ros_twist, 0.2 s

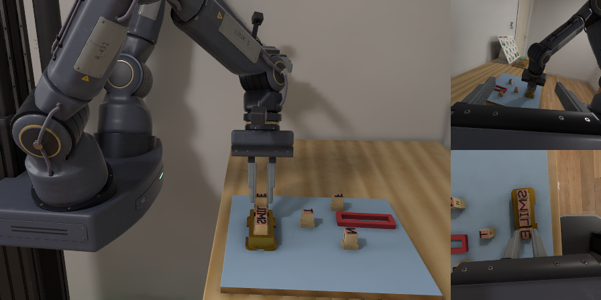R 432 -164 865, 3 -33 -94, -100 -7 0, 19. L 413 119 1058, 28 -96 -7, -96 -28 8, 110. Base. Camera 477 -951 1236, -13 93 -34, 99 14 0

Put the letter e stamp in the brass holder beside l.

right_twist: {linear: {x: 0.000, y: -0.009, z: -0.006}, angular: {x: 0.00, y: 0.00, z: 0.00}}
right_gripper: {position: 0.013}
left_twist: {linear: {x: 0.000, y: 0.000, z: 0.000}, angular: {x: 0.00, y: 0.00, z: 0.00}}
left_gripper: {position: 0.110}
cmd_vel: {linear: {x: 0.000, y: 0.000}, angular: {z: 0.00}}
